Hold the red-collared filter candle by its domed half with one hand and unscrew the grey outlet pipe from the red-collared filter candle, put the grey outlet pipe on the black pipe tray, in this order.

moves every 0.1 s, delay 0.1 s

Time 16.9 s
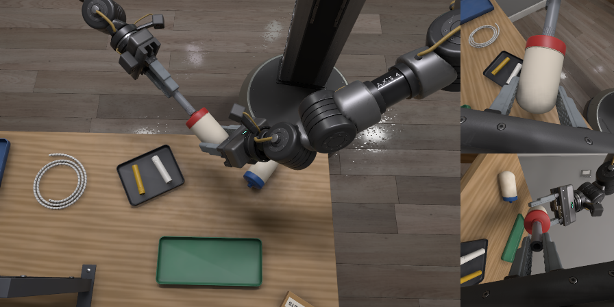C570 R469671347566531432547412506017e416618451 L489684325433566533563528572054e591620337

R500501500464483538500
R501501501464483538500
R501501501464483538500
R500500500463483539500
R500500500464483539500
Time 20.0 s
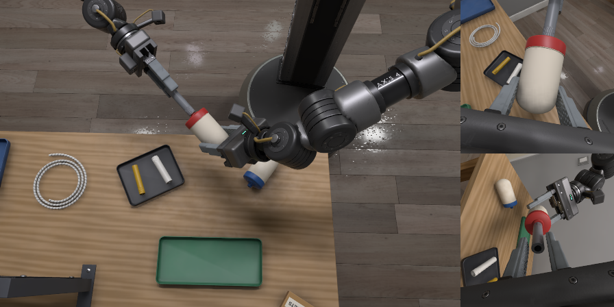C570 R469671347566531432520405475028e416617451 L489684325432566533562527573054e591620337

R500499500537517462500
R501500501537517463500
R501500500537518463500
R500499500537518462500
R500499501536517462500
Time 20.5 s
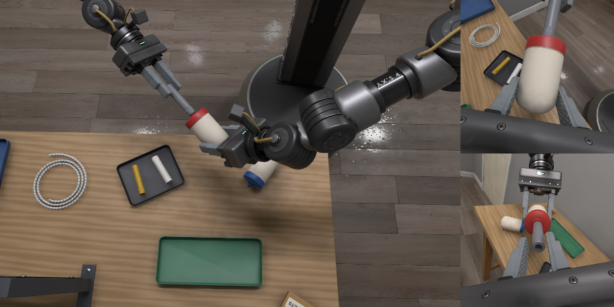C570 R469671347566532431448453429028e416617451 L489684325432566533562527573054e591620337

R500500501536517463500
R501500500537517462500
R501499500536517462500
R500499500536517462500
R500500500536517463500
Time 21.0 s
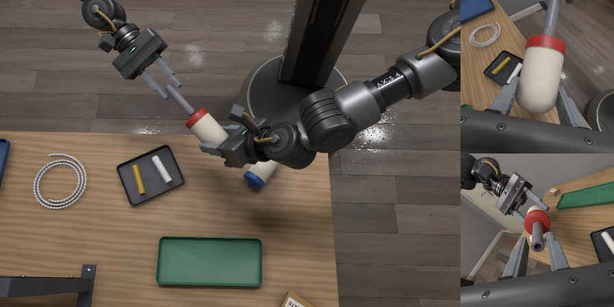C570 R469671347566531432427547451028e416617451 L489684325432566533562527573054e591620337

R501500500534516465472
R501500500523511476500
R501500500510505490500
hold
hold
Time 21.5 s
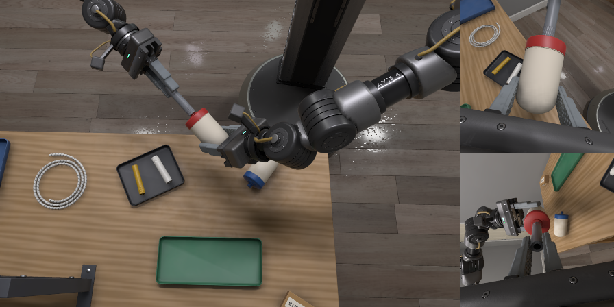C570 R469671347566531432456590499017e416618451 L489684325433566533563527573054e591620337

R500500500500500500500
hold
hold
R501500500485493516500
R501500500470486532500
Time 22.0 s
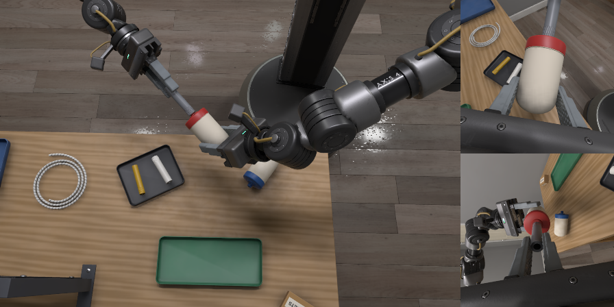C570 R469671347566531432454589496017e416618451 L489684325433566533562527573054e591620337

R500500501464483537500
R500500501464483538500
R501500500464483538500
R501500500464483538500
R500500500464483539500
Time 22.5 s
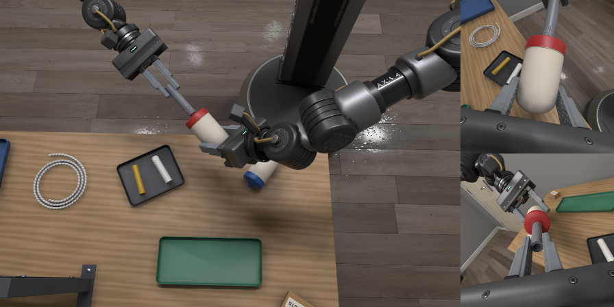C570 R469671347566531431425520437017e416618451 L489684325432566533563528573054e591620337

R500500500464483539500
R501500500464483539500
R501500500464483538500
R501500500463483539500
R501500500464483538500e500494498 Le500498500
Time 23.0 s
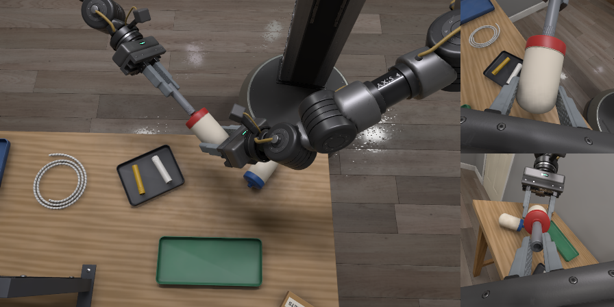C570 R469671347566531432467430437017e416618451 L489684325432566533563528573054e591620337

R500500501464484538500
R501501501464483538500
R501500500464483538500
R501500500464483538500
R500500500463483539500
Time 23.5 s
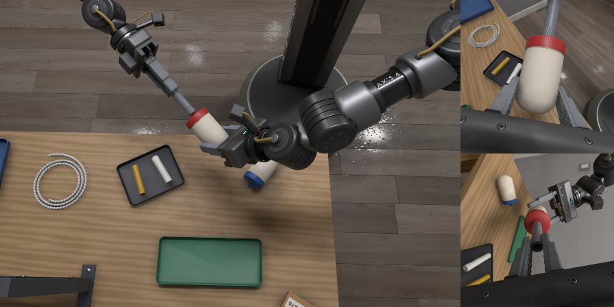C570 R469671347566531432541409498017e416616450 L489684325433566533563528572054e591620337

R500500500464483538500
R501500500464483538500
R501501500464483538500
R501501501464483538500
R500501501464483539500
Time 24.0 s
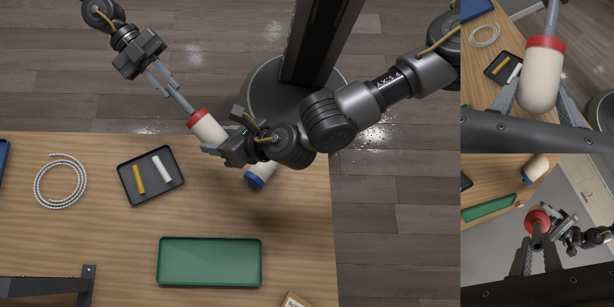C570 R469671347566531432575476562017e416616450 L489684325433566533563528573054e591619337

R500500500464483539500
R500500500464483538500
R501500500464483538500
R500500500466484536511
R500500500478490524500
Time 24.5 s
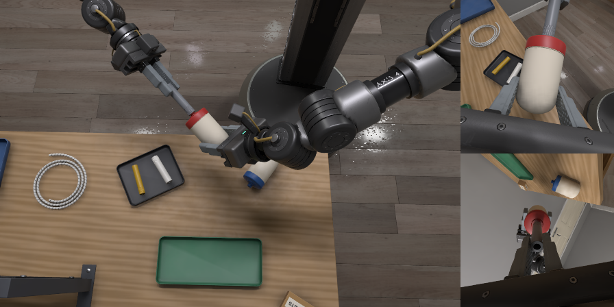C570 R469671347566531432536566565017e416613449 L489684325433566533563528573054e591619337

R500501500491496510500
R500500500497499503500
hold
hold
hold
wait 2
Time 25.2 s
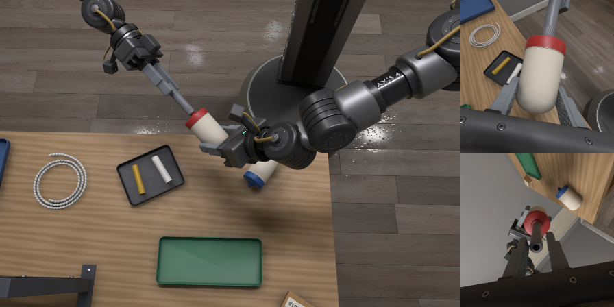C570 R468671347566531432521580557028e416612448 L489684325432566533562527573054e591619337

hold
R501499500515507485500
R501499500531514469500
R501500501536517463500
R500500501537518462500
R500500500537518462500
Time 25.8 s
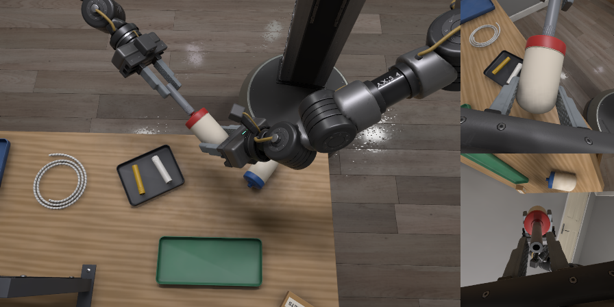C570 R468671347566531432560533573028e416614449 L489684325432566533562527573054e591619337

R501500500536517463500
R501500500536517462500
R500499500536517462500
R500499500536517463500
R500499500537518463500
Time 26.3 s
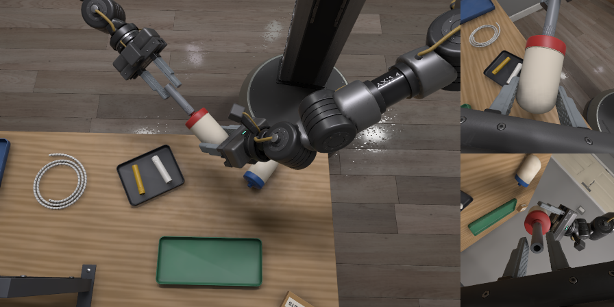C570 R468671347566531432570441541028e416616451 L489684325432566533562527573054e591619337

R501500501537518462500
R501500501537517462500
R500500500536517462500
R500499500537518462500
R500499500536517463500
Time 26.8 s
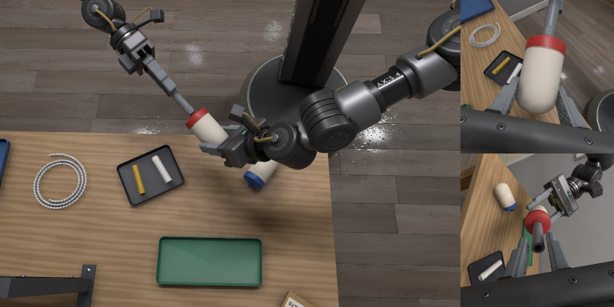C570 R468671347566531431512406469028e416616451 L489684325432566533562527573054e591619337

R501499500537517462500
R501500500537518462500
R500500500537518462500
R500500501536517462500
R501500501537517462500
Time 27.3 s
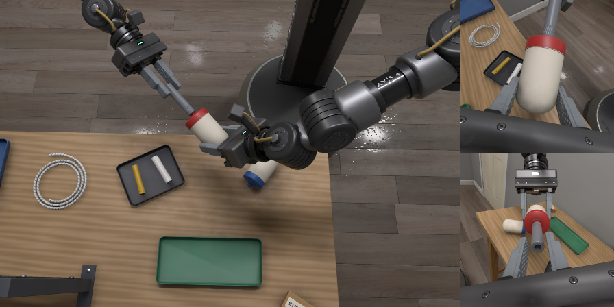C570 R468671347566531431442462428028e416616451 L489684325432566533562527573054e591619337

R501500500537517462500
R500499500536517463500
R500499500536518462500
R500499500536517462500
R501500501537517462500
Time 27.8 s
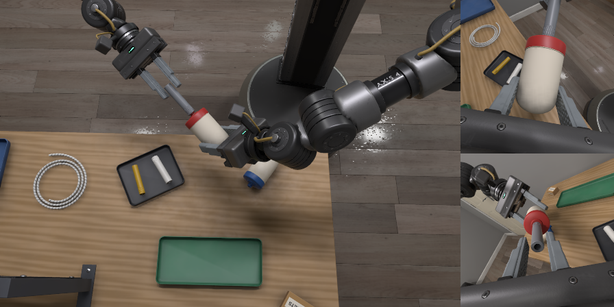C570 R468671347565531431429555457028e416616451 L489684325432566533562527573054e591619337

R501500501534516465472
R501500500522511477500
R501500500510505490500
hold
R500500500
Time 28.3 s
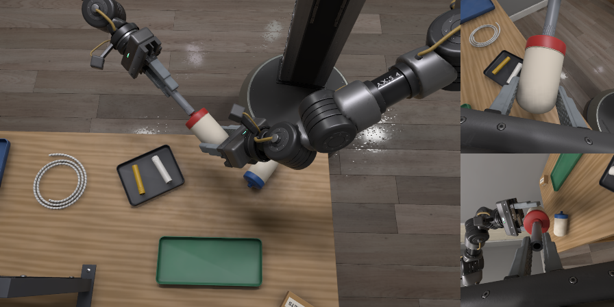C570 R468671347566532431456590500017e416617451 L489684325433566533563527573054e591619337

R500500500500500500500
hold
hold
hold
R501500500485493516500
R501500500470486531500
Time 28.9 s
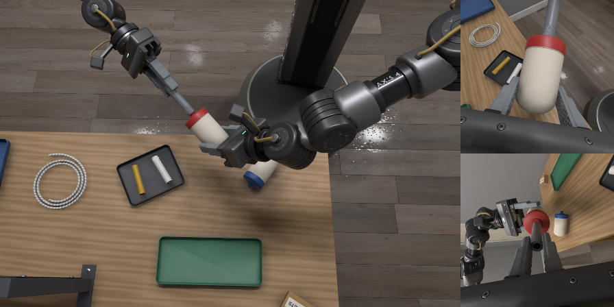C570 R468671347566531431454589497017e416617451 L489684325433566533562527573054e591619337

R500500500464483537500
R500499500463482539500
R501499500464483539500
R501500500464483538500
R501500500464483538500
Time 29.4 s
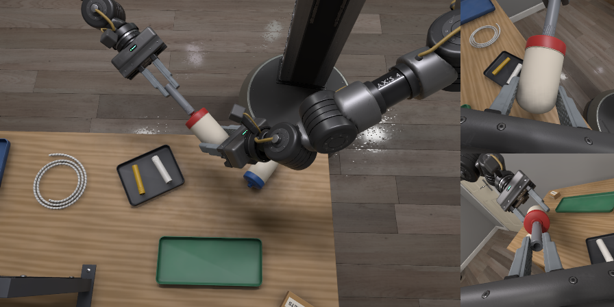C570 R468671347566531431425519437017e416617451 L489684325432565533563527573054e591620336

R501500500464483538500
R500500500464483538500e500495498 Le500499501
R501500500464483538500
R501500500464483539500
R501499500463483539500
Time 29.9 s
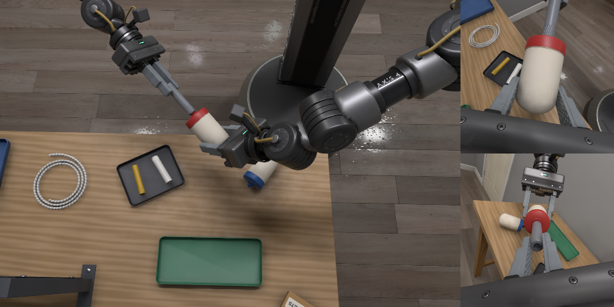C570 R468671347566531432467431436017e416616451 L489684325433566534563528573054e591620337

R501500500463483539500
R501500500463483538500
R501500500463483538500
R501500500464483538500
R501500500464483538500
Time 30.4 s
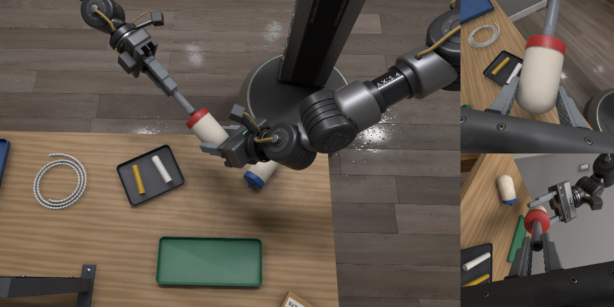C570 R468671347566531432541409499017e416616450 L489684325433566533563528572054e591619337

R501501501464483538500
R501501501464484538500
R500501500464483538500
R500500500464483538500
R500501500463483539500e499495496
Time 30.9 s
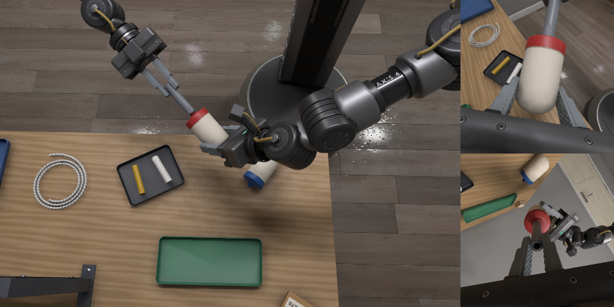C570 R468671347566531432575475562017e416615450 L489684325433566533563528573054e590619337

R501501500464483539500
R501501500464483538500
R501500500464483538500
R500500501466484536511
R500500501478490524500
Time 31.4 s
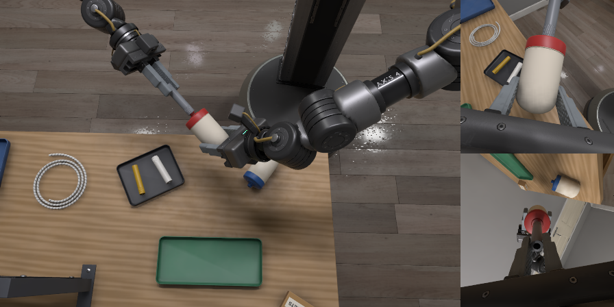C570 R468671347566531432537566565017e416613449 L489684324433566533563528573054e591619337

R500500500491496511500
hold
hold
R500500501500500500500
hold
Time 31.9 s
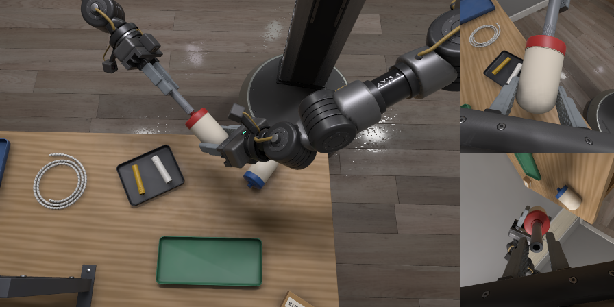C570 R468671347566532432521579557028e416611448 L489684325432566533562527573054e591619337

hold
hold
R501499500515507484500
R501499500530514469500
R500500500536517463500
R500500500537518462500
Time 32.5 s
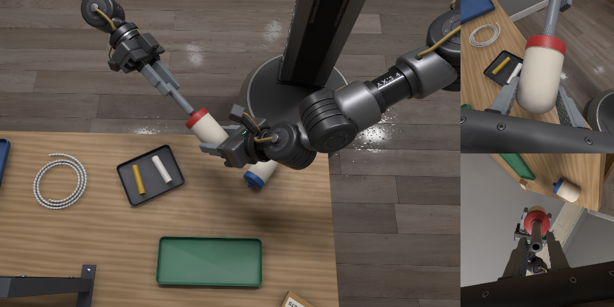C570 R468671347566531432543559569028e416612449 L489684325432566533562527573054e591620337

R501499500536518462500
R501500500536517463500
R501500500536517463500
R500499500536518462500
R500499500537518462500
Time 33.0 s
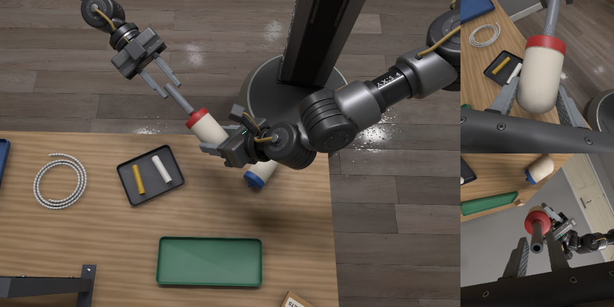C570 R468671347566531432575467557028e416615450 L489684325432566533562527573054e591619337

R500499500537517462500
R501500501537517462500
R501500501537518462500
R500500500536518462500
R500500500536517462500
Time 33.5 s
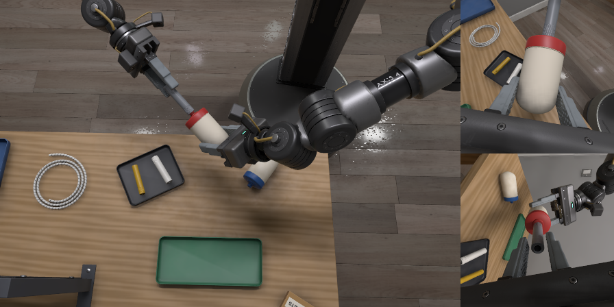C570 R468671347566531431534407490028e416615451 L489684325432566533562527573054e591619337

R500500500537517462500
R500499500537517462500
R501499500537517462500
R501499500537518462500
R500500501536517463500
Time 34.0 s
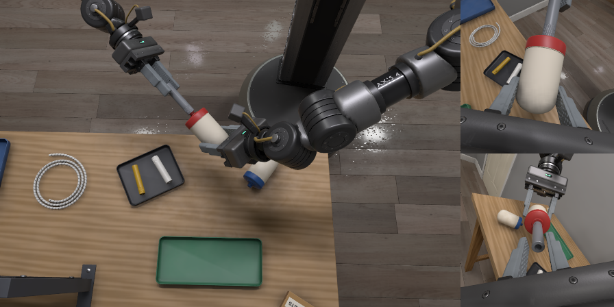C570 R468671347566531432460438433028e416616451 L489684325432566533562527573054e591619337

R500500501537517462500
R500500500536517463500
R501499500536517463500
R501499500536517462500
R501500500537517462500
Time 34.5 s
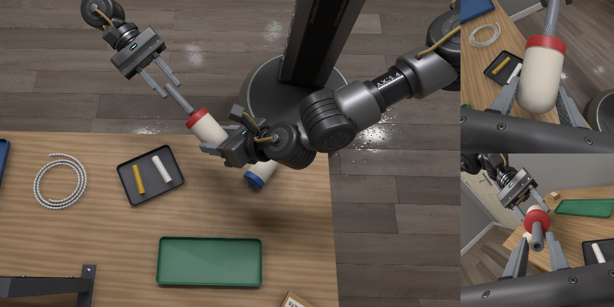C570 R468671347566531432425529441028e416616451 L489684325432566533562527573054e591619337

R500500500537518462500
R500500500534516465472
R501500500522510477500
R501500500510505490500
hold
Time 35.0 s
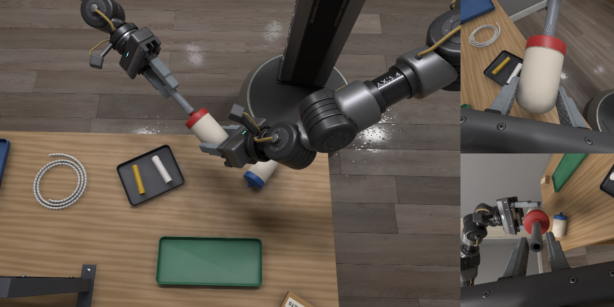C570 R468671347566531432454589497028e416617451 L489684325432566533562527573054e591619337

hold
hold
hold
hold
hold
R500499501485493515500
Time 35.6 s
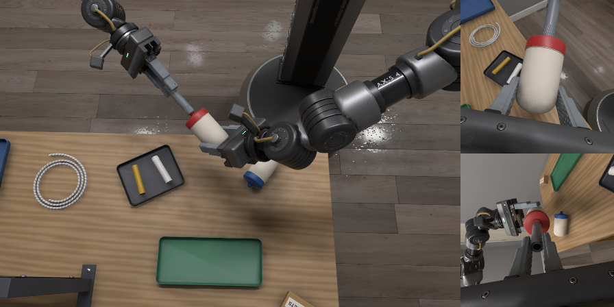C570 R468671347566531431456590499017e416617451 L489684325432566533562527573054e591620337

R500499501470486531500
R500500500464483537500
R501500500464482538500
R501500500464482539500
R500500501464483538500
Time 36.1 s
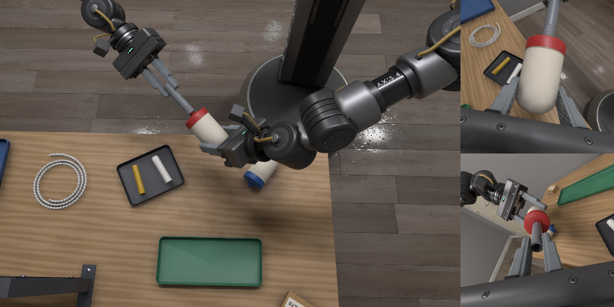C570 R468671347566531431427546450017e416617451 L489684325432566533562527573054e591620337

R500500501464483538500
R500500501464483539500e499494498
R501500500464483539500
R501500500464483538500
R500499500463483538500
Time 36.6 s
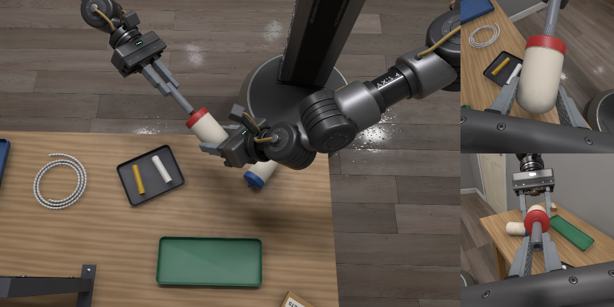C570 R468671347566531432448453429017e416616451 L489684325432566533563528573054e591620337

R500500501464483538500
R500500501464483539500
R501500500464483539500
R501500500463483539500
R501500500463483538500e499494498
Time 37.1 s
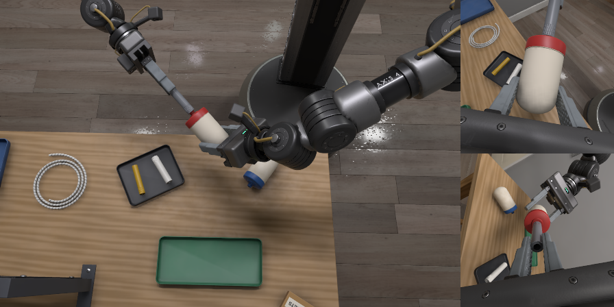C570 R468671347566531432520405476017e416616451 L489684325433566533563528573054e591620337

R500500501464483538500
R500500501464483538500
R500500500464483538500
R500500500464483538500
R500501500464483539500
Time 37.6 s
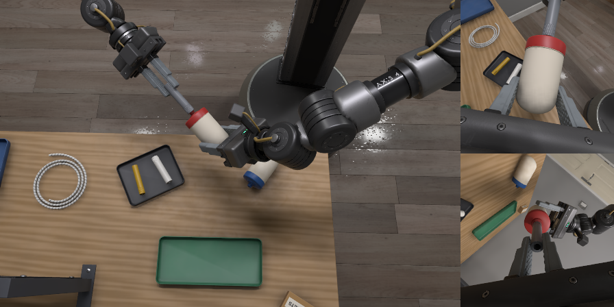C570 R468671347566531432572449547017e416614450 L489684325433566533563528573054e591620337

R500500500464484538500
R500500500464483538500
R500500500464483539500
R501500500463483539500e500491496
R501501500466484536511
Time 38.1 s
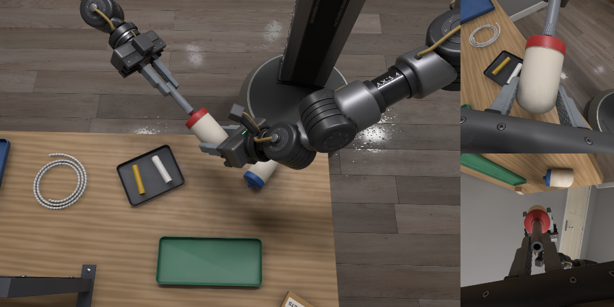C570 R468671347566531432555542572017e416613449 L489684325433566533563528573054e591620337

R500500500478490524500
R499500501491496510500
R500499500497499503500
hold
hold
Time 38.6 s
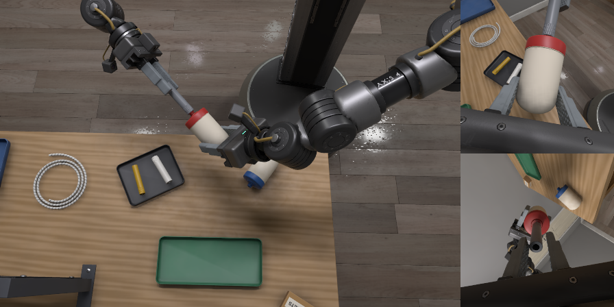C570 R468671347566531431521580557028e416611448 L489684325432566533562527573054e591620337

hold
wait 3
R500499501515507485500
R500499501530514469500
R501500500536517462500
R501501500537517462500
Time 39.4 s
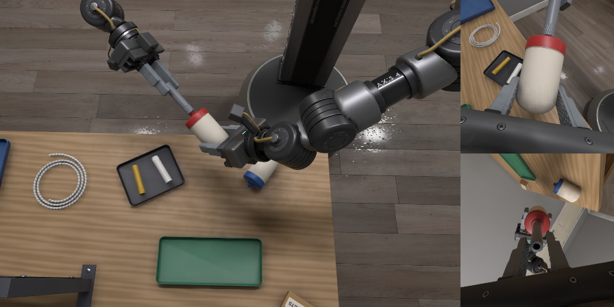C570 R468671347566531431543559568028e416611448 L489684325432566533562527573054e591620337

R500500500537517462500
R500499500537518462500
R501499500537518463500
R501499501537517462500
R500500501536517463500
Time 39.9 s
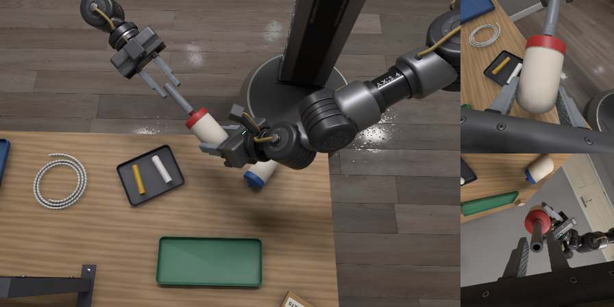C570 R468671347566532431575466556028e416613450 L489684325432566533562527573054e591620337

R500500500536518462500
R501500500536518462500
R501500500537517462500
R500499500537517462500
R500499500536517462500
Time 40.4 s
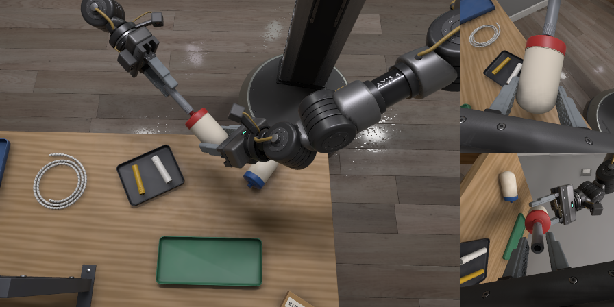C570 R468671347566531432534406490028e416615451 L489684325432566533562527573054e591620337

R501500501536517463500
R500500500537517463500
R500500500537517463500
R501500500537518462500
R501499500536518462500
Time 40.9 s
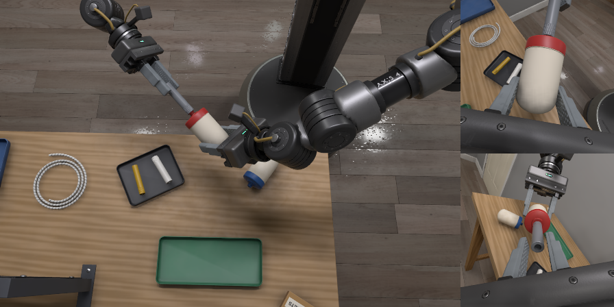C570 R468671347566532432460437433028e416615451 L489684325432566533562527573054e591620337

R500499501536517462500
R500499501536517462500
R500500500537517462500
R501500500537517463500
R501500500537517463500
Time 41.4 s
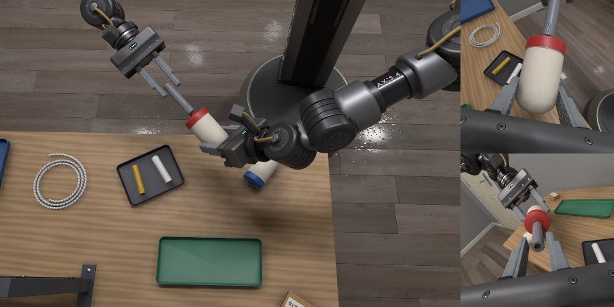C570 R468671347566531431425529441028e416615451 L489684325432566533562527573054e591620337

R500499500536518462500
R500499500534517464472
R501500500522510477500
R501500500509504490500
hold
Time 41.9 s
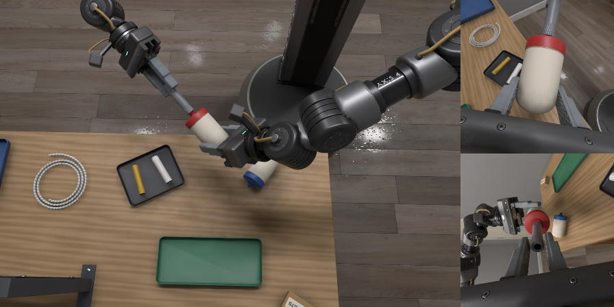C570 R468671347566531432454589497017e416616451 L489684325432566533562527573054e591620337

hold
R501500501500500500500
hold
hold
hold
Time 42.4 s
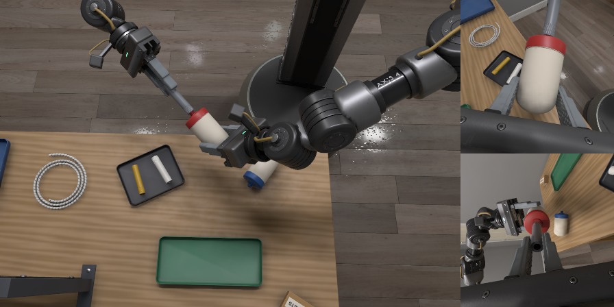C570 R468671347566531431457590499017e416616451 L489684325433566533563527573054e591620337

R500499500485493516500
R500499500470486532500
R500500500464483538500
R500500501464483538500
R500500501464483538500e499495497
